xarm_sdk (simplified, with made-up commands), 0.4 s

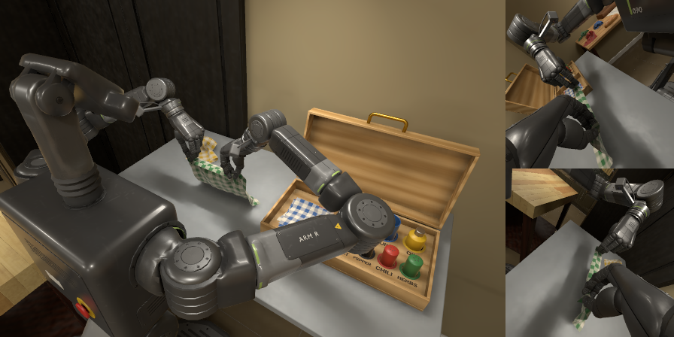R 386 -39 187, 0 1 -100, 10 100 1, 0, tips 16 42 124, 24 57 125, 6 54 125, -10 43 56, -22 42 51. L 395 142 185, 0 0 -100, 9 100 0, 0, tips 17 -40 124, 23 -58 125, 7 -50 127, -10 -43 56, -22 -42 51. Base. Camera -138 -441 724, 66 43 -62, 53 -85 -1
right.set_servo_cartesian([386.2, -38.6, 187.3, 179.7, -0.1, 174.4])
right.set_gripper_position(0)
right.move_thumb(15.6, 42.5, 123.5)
right.move_index(23.7, 56.7, 125.1)
right.move_middle(5.8, 54.2, 125.5)
right.move_ring(-10.5, 43.2, 55.7)
right.move_little(-22.1, 41.9, 50.7)
left.set_servo_cartesian([395.5, 141.7, 184.5, -179.8, 0.2, 174.7])
left.set_gripper_position(0)
left.move_thumb(17.3, -40.3, 124.4)
left.move_index(22.9, -58.3, 124.7)
left.move_middle(7.2, -49.9, 127.0)
left.move_ring(-10.1, -43.0, 55.9)
left.move_little(-21.8, -41.7, 50.8)
base.move(0.0, 0.0, 0.0)

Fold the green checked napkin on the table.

right.set_servo_cartesian([364.1, -36.1, 255.5, 179.9, 0.0, 175.3])
right.move_thumb(15.8, 51.8, 120.8)
right.move_index(22.7, 52.3, 123.6)
right.move_middle(5.5, 48.0, 122.5)
right.move_ring(-10.7, 43.5, 55.5)
right.move_little(-21.4, 41.2, 51.2)
left.set_servo_cartesian([367.9, 145.2, 253.3, -180.1, 0.2, 180.6])
left.move_thumb(16.4, -52.0, 120.2)
left.move_index(22.9, -56.5, 124.3)
left.move_middle(5.7, -41.5, 122.7)
left.move_ring(-10.3, -43.3, 55.7)
left.move_little(-21.4, -41.7, 50.8)
base.move(0.2, -0.1, 0.0)
